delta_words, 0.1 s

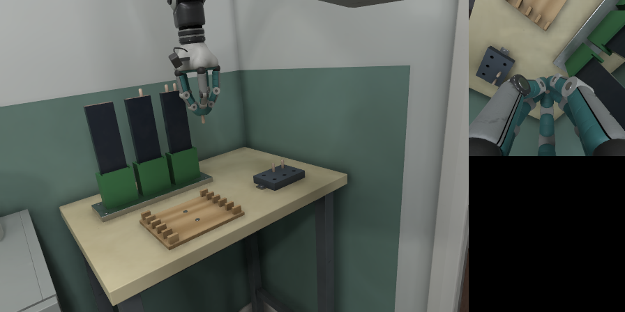R -91 125 771, 0 100 0, -33 0 94, 2, tips 0 -8 146, 8 -2 147, 5 8 147, -5 8 147, -8 -2 147. Base. Camera 337, -3 31 95, 99 10 0

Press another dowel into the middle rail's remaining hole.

R left 45 up 31 near 3 tipaway 0 open 8t500514492i476508483m487478482r515479481l523508482 B500500500
